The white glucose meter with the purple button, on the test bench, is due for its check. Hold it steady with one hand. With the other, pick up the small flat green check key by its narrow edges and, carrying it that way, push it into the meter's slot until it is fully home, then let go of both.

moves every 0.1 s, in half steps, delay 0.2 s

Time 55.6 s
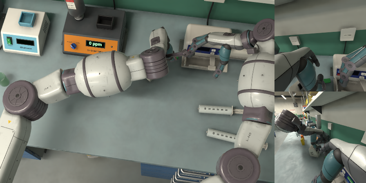C570 R562792375459581459429500570099t521498653i530617655m505618654e570764277 L527805403532594512523504403018t524469633i525415635m508445593e406770336

R532500479 L517570517490522523500
R515498491 L513568513495512514500
L507566507
L502554504500500500500
L500536502
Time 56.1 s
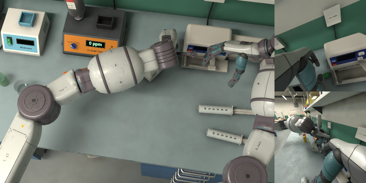C570 R569792370459581458429500570099t521498653i530617655m505618654e573764274 L530822406517599501508500400018t524469633i525415635m508445593e416774333

hold
L502504498
hold
hold
R500500500
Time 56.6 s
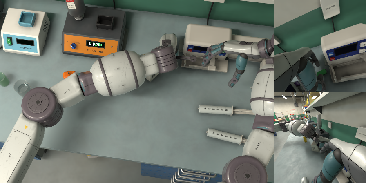C570 R569792370459581458429500570099t521498653i530617655m505618654e572764275 L531827406517598501508500400018t524469633i525415635m508445593e416777333

hold
hold
R500498498
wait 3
L500512502
L502522502
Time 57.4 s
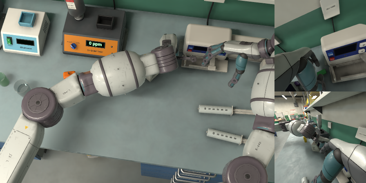C570 R569792369459581458429500570099t521498653i530617655m505618654e573763274 L531827406517598501508500400018t524469633i525415635m508445593e416777333

L502526500
L502522500
L500516500e496502500
L500510500
hold
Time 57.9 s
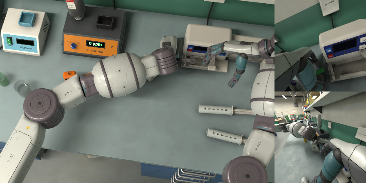C570 R569792369459581458429500570099t521498653i530617655m505618654e573764274 L531831406518598501508500400018t524469633i525415635m508445593e417780333

L500506500
L500506500500502500500
hold
hold
L500506500t500499500i500502500
